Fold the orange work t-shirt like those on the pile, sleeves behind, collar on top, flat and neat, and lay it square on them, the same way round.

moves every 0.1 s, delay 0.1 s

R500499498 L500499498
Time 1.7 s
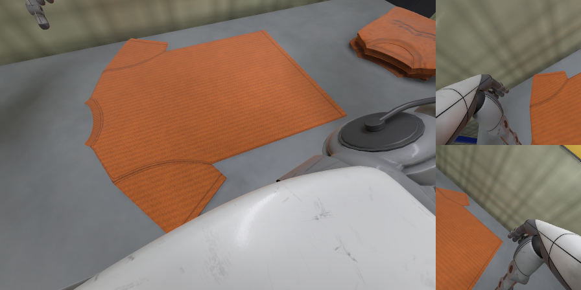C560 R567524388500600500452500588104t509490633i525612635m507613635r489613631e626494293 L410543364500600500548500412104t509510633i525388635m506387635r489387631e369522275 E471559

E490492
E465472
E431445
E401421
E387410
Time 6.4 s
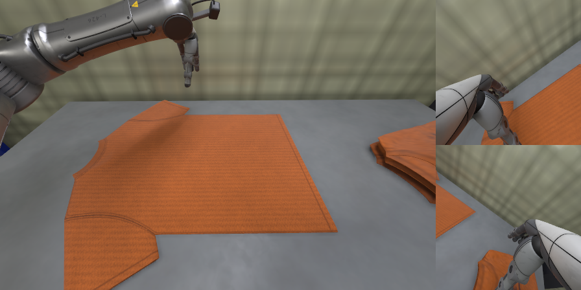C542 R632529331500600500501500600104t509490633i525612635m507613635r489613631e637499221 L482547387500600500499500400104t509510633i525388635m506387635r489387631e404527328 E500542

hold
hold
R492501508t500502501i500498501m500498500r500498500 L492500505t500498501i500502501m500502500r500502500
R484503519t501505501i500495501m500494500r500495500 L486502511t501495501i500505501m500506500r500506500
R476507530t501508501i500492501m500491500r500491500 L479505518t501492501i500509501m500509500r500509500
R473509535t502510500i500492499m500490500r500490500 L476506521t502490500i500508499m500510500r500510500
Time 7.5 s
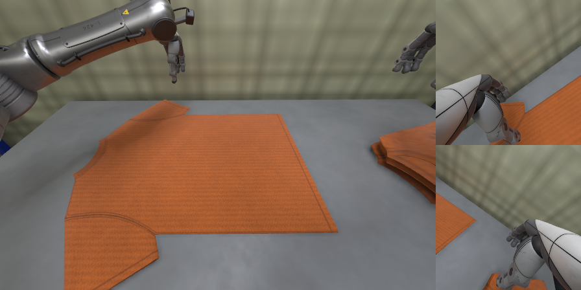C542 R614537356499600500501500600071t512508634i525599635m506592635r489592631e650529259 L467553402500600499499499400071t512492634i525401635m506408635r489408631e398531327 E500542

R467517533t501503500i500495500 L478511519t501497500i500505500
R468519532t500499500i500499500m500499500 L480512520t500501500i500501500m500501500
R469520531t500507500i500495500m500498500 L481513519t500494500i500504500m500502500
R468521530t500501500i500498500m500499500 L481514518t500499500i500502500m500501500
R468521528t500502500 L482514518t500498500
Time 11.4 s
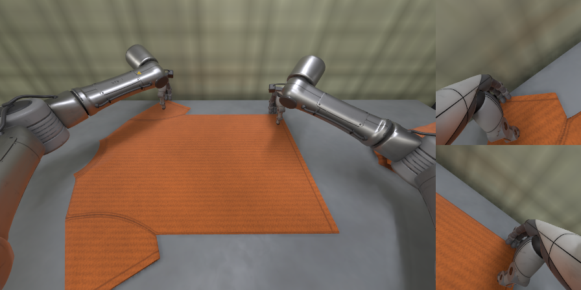C542 R559596403500600500501500600061t512512634i525590635m506590635r489590631e616569314 L444596432500600500499500400061t512488634i525410635m506410635r489410631e401554329 E500542

hold
hold
R500500499 L500501499
R501502499 L500502499
R501503500 L500503499
R501503500 L499503498
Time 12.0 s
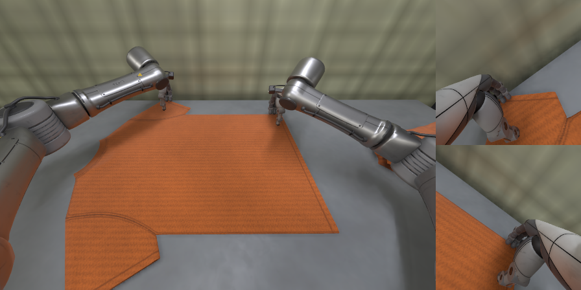C542 R559597403500600500501500600061t512512634i525590635m506590635r489590631e617570314 L444597433500600500499500400061t512488634i525410635m506410635r489410631e401555329 E500542

R500504499 L499503498
R500503499 L500503499
R500502499 L501502499
R501501499 L500501499
R500501499
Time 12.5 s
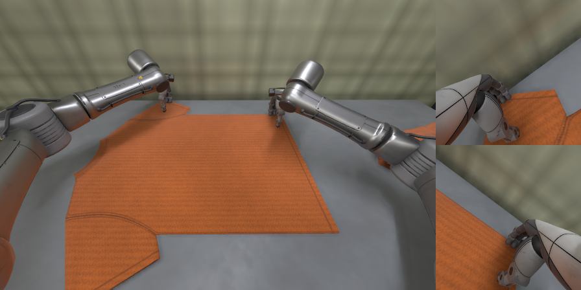C542 R559599404500600500501500600061t512512634i525590635m506590635r489590631e617571313 L444599433500600500499500400061t512488634i524410635m506410635r489410631e401556329 E500542

hold
hold
Rt500501500i500498500m500498500r500498500 L500501498t500499500i500502500m500502500r500502500
R500501498t501504500i500495500m500495500r500495500 L500501497t501496500i500505500m500505500r500505500
R500501497 L500501496
R500501497t501504500i500495500m500495500r500495500 L500501496t501496500i500505500m500505500r500505500
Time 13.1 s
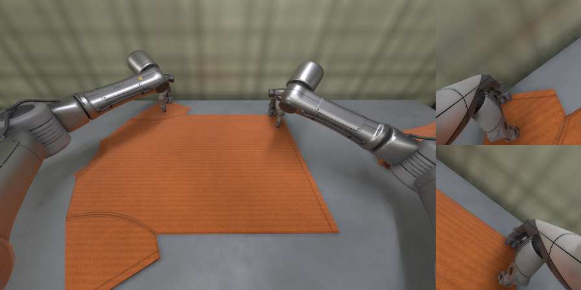C542 R559599404500600500501500600057t513514634i525587635m506587635r489587631e617572313 L444599432500600500499500400057t513486634i525413635m506413635r489413631e401556328 E500542

R500501497t501504500i500495500m500495500r500495500 L500501497t501496500i500505500m500505500r500505500
R500501497t501504500i500495500m500495500r500495500 L499501497t501496500i500505500m500505500r500505500
R500501497t501504500i500495500m500495500r500495500 L499501496t501496500i500505500m500505500r500505500
R500501497t501504500i500495500m500496500r500495500 L500501496t501496500i500505500m500505500r500505500
R500501497t501505500i500495500m500496500r500495500 L500501497t501496500i500505500m500505500r500505500
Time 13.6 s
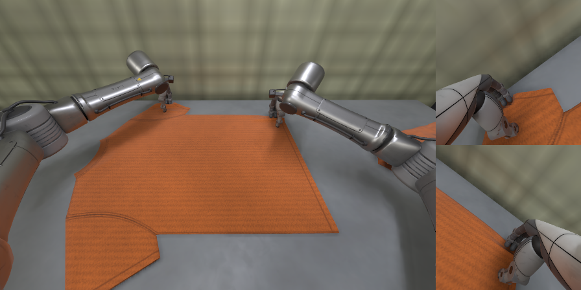C542 R559599403500600500501500600046t513518634i525580635m506580635r489580631e617572313 L444599431500600500499500400045t513481634i525419635m506420635r489420631e399557328 E500542

R500501497i500495500m500496500r500495500 L500501497t501496500i500505500m500505500r500505500
R500501497t501505500i500495500m500496500r500495500 L500501496t501496500i500505500m500504500r500505500
R499501497t501505500i500495500m500496500r500495500 L500501496t501495500i500504500m500505500r500505500
R499501497t501505500i500495500m500496500r500495500 L500501496t501495500i500504500m500504500r500505500
R500501497t501505500i500495500m500496500r500495500 L500501496t501495500i500504500m500504500r500505500
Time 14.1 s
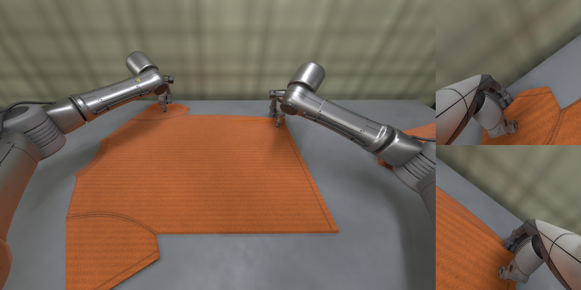C542 R559599402500600500501500600034t514523634i525573635m506574635r489572631e618572312 L444599430500600500499500400033t514475634i524426635m506427635r489428631e398557327 E500542

R500501497t501505500i500495500m500496500r500495500 Lt501495500i500504500m500504500r500505500
R500501497t501505500i500495500m500496501r500495500 L500501497t501495500i500504500m500504500r500505500
R500501497t501505500i500495500m500496501r500495500 L500501496t501495500i500504500m500504500r500505500
R500501497t501506500i500495500m500496500r500495500 L499501496t501495500i500504500m500504500r500505500
R500501497t501506500i500495500m500495500r500495500 L499501497t501495500i500504500m500504500r500505500
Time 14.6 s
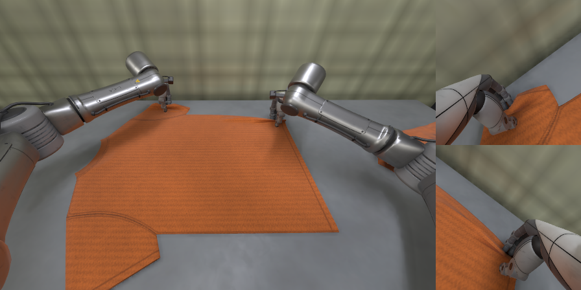C542 R559599401500600500501500600022t515529634i525566636m506568636r489564631e618572312 L444599429500600500499500400020t515469634i524432635m506433635r489436631e397557327 E500542

R500501497t501506500i500494500m500495500r500495500 L500501497t501495500i500504500m500504500r500505500
R500501497t501506500i500494500m500495500r500495500 L500501497t501495500i500504500m500504500r500505500
R500502497t501506500i500494500m500495500r500494500 L500501496t501495500i500504500m500504500r500505500
R500502497t501506500i500494500m500495500r500494500 L500501496t501495500i500504500m500504500r500506500
R500502497t501506500i500494499m500495500r500494500 Lt501495500i500505500m500505500r500506500
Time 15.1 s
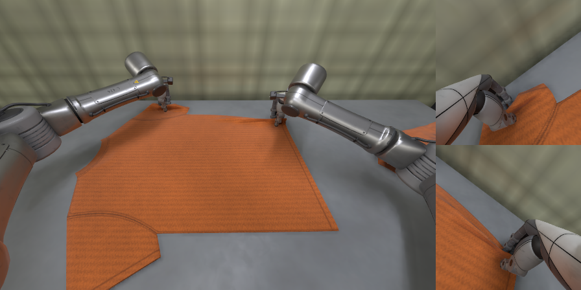C542 R559599400500600500501500600007t516536635i525558636m506560635r489556632e619572312 L444599427500600500499500400008t516462635i524438635m506439635r489443632e396557326 E500542

Rt501507500i500494499m500495500 L500502498t501495500i500505500m500505500
R500502498t501508500m500494500 Lt501494500i500505500m500505500
Rt501503499m500494500 Lt501493500i500505500m500505500
Rt502512496i498494498m500496498 Lt501495499i500506499m500506499
Rt503526490i496486494m499492495 Lt501493498i500504499m500503499
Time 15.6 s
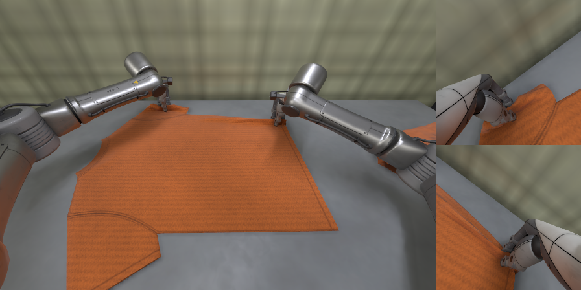C542 R559599399500600500501500600001t516538636i526555636m507555637r489551632e619572311 L444599427500600500499500400001t517460636i525443637m507443637r489448632e396557326 E500542

Rt505539483i494480491m499490494 Lt502481494i498510496m500506497
Rt506541481i494478490m499488494 Lt504468487i496516493m499509495
Rt505540481 Lt506458480i494522490m499513493
Rt505540481 Lt506459480
Rt505541481 Lt506459480i494521490
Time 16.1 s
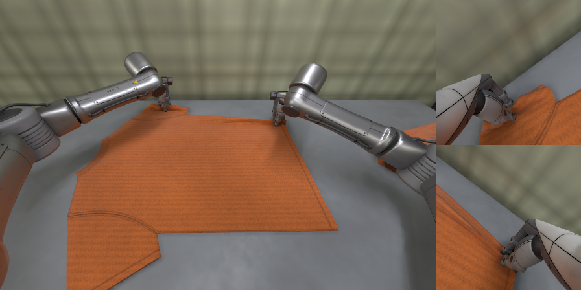C542 R559599399500600500501500600000t517540635i525553635m508554636r489551632e619572311 L444599427500600500499500400000t517459636i526445636m508444636r489448632e396557326 E500542

Rt505540481 L501502499t506459480
Rt505540480 Lt506459480
Rt505540480 Lt506459480i494521490
Rt505540480 Lt506459480
R499500499t505540480 L500497499t506459480
R499498499501500500500t505540480 L500491498501500500500t506459480e499493500
R500494498502500500500t505540480 L500482496502500500500t505459480
R500490497502500500500t505540480 L500474494502500500500t505459480
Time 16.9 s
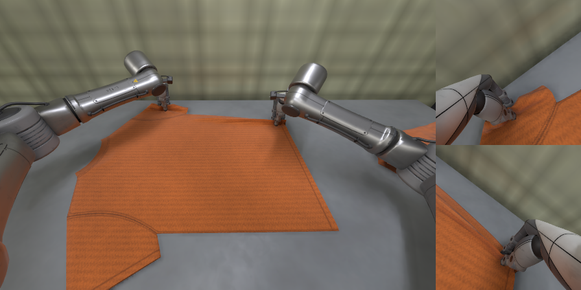C542 R559598399500600500501500600000t517540635i525554636m508554636r489551632e619572311 L444598427500600500499500400000t517458636i525444636m509443637r489448632e395556326 E500542

R500488496502500500500t505540480 L500472492502500500500t505459480
R500488496503500500500t505540480 L500473491503500500500t505459480
R500489496503500500500t505540480 L500474489503500500500t505459480
R500490495503500500500t505540480 L500475487503500500500t505459480
R500491494503500500500t505540480 L500476485503500500500t505459480m496514493
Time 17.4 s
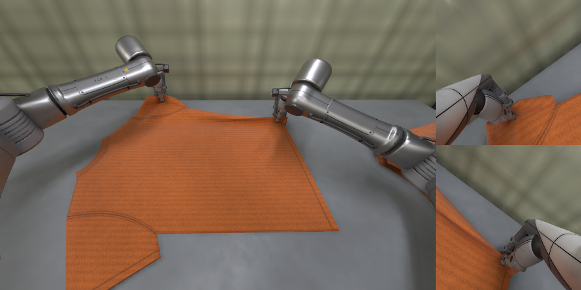C542 R559593398500600505501495600000t517540635i525554636m508555636r489551632e621571310 L444584423500600505499505400000t517458636i526444636m509443637r489448632e391550323 E500542

R500492493503500500500t505540480 L500478482503500500500t505459480
R500492493504500500500t505540480 L500479480503500500500t505459480
R500492493504500500500t505540480 L500481479503500500500t505460480
R500493493503500500500t505540480 L499482478503500500500t505460480
R500493492503500500500t505540480 L500484477502500499500t505460480m500513493e488492490
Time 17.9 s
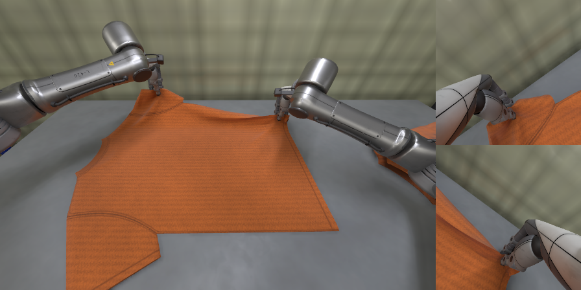C542 R559589395500599511501489599000t517540635i525554636m508555636r489551632e623571308 L444573414500599512499512401000t517457636i526444636m505444636r489448632e384547319 E500542

R500494492503500500500t505540480e505498496 L500485476502500499500t505460480
R500495491503500500500t505540480 L500486475503500500500t505460480
R500495491503500500500t505540480 L500489474503500500500t505460480
R500497490503499500500t505540480 L500493473503500500500t505460480
R500497491504500500500t505540480 L500494473503500500500t505460480
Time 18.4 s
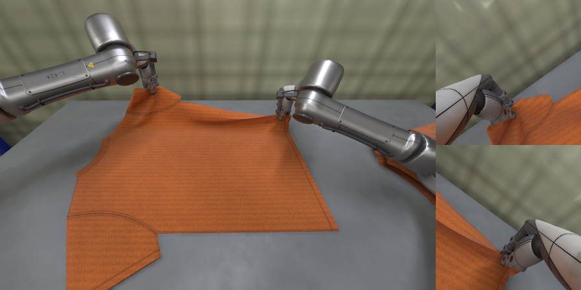C542 R559587391500599517501483599000t517540635i525554636m508555636r489551632e626570306 L444566402500598518499518402000t517457636i526444636m505445636r489448632e376543312 E500542

R500498491504500500500t505540480 L500495472502500500500t505460480
R500498491503500500500t505540480 L500496473502500500500t505460480
R500499492502500500500t505540480 L500497476502500500500t505460480
R500499493502500500500t505540480 L500499480t505460480
R500499495t505540480 L500500485501500500500t505460480
